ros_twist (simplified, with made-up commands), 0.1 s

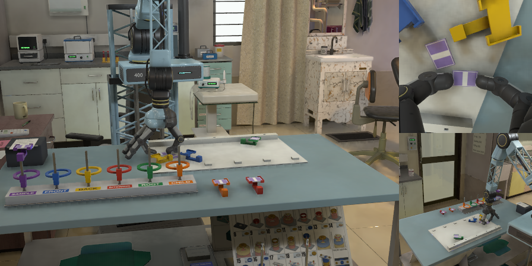R 546 -41 10, 0 -3 -100, 6 -100 3, 34, tips 0 -31 158, 30 124 157, 0 26 160, -30 125 157. Base. Camera 2092 -330 524, -93 26 -27, 27 96 -1

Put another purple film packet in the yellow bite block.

twist: {linear: {x: 0.000, y: -0.004, z: 0.009}, angular: {x: 0.00, y: 0.00, z: 0.00}}
gripper: {position: 0.018}
thumb: {thumb_x: 0.000, thumb_y: 0.000, thumb_z: 0.000}
index: {index_x: 0.000, index_y: 0.000, index_z: 0.000}
middle: {middle_x: 0.000, middle_y: -0.016, middle_z: 0.000}
ring: {ring_x: 0.000, ring_y: 0.000, ring_z: 0.000}
cmd_vel: {linear: {x: 0.000, y: 0.000}, angular: {z: 0.00}}
